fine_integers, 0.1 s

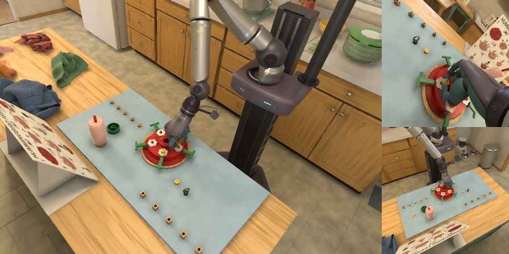R 466 -98 68, 0 0 -100, 100 -5 0, 5, tips 18 33 106, 18 60 108, 7 45 62, -10 43 56, -22 42 51. Base. Camera 987 322 843, -58 -41 -71, -64 76 9
46617,-9812,6845,-22749,-21664,43,472,1768,3273,10604,1802,5986,10817,666,4503,6228,-998,4289,5575,-2186,4178,5064,0,0,0

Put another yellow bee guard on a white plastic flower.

46620,-9821,6845,-22751,-21663,42,0,1781,3660,10431,1912,5249,10436,669,4426,6278,-1010,4313,5564,-2114,4098,5129,-1,2,0
